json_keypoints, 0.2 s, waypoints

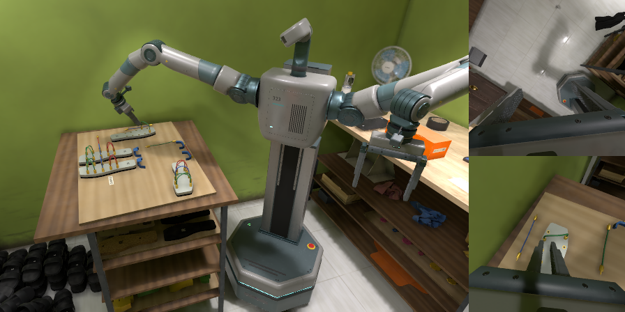R 84 -875 91, -51 11 -85, 37 92 -10, 18. L 472 380 319, 0 0 -100, 0 -100 0, 128. Base. Camera 1315 275 833, -79 -34 -51, -42 91 4
{"right": {"points": [145.0, -887.9, 193.8, 77.1, -892.4, 93.2, 91.0, -857.4, 89.3]}, "left": {"points": [472.8, 379.9, 438.5, 472.6, 306.0, 318.5, 472.4, 454.0, 318.6]}, "base": [0.0, 0.0, 0.000]}

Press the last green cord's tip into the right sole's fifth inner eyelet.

{"right": {"points": [131.6, -874.9, 213.3, 77.5, -886.8, 105.1, 95.1, -853.8, 99.3]}, "left": {"points": [472.0, 380.2, 438.6, 471.9, 306.3, 318.6, 471.7, 454.3, 318.7]}, "base": [0.1, 0.0, 0.000]}
